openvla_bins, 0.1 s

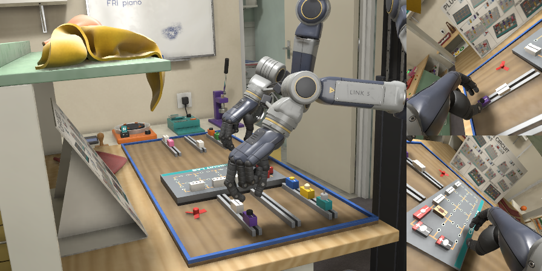R 101 30 1229, 4 97 26, -94 12 -33, 25, tips 16 27 124, 24 66 125, 7 67 125, -10 41 61, -22 40 55. L 95 118 880, 6 97 24, 95 -13 29, 25, tips 15 -27 124, 23 -67 125, 6 -67 125, -10 -40 66, -21 -39 59. Base. Camera 424, -6 -97 -24

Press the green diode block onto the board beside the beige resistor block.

125 124 143 126 129 128 66 128 128 128 128 128 128 128 128 128 128 128 128 128 128 128 128 128 128 128 128 128 66 128 128 128 128 128 128 128 128 128 128 128 128 128 128 128 128 128 128
